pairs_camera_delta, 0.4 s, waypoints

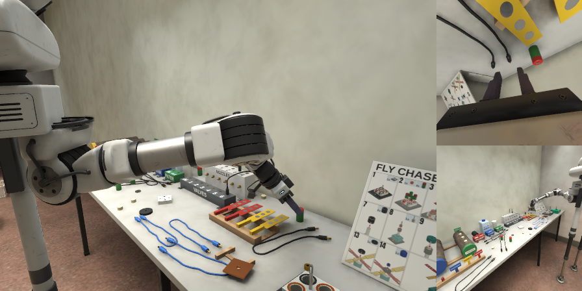R 257 208 932, 65 73 21, -8 -21 97, 34. Base. Camera 504, -4 -97 -22

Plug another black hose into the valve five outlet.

position x=+8 y=+6 z=+0 rotation rx=+0.0 ry=+0.1 rz=-0.5 | base forward=+0 left=+0 turn_left=+0.0
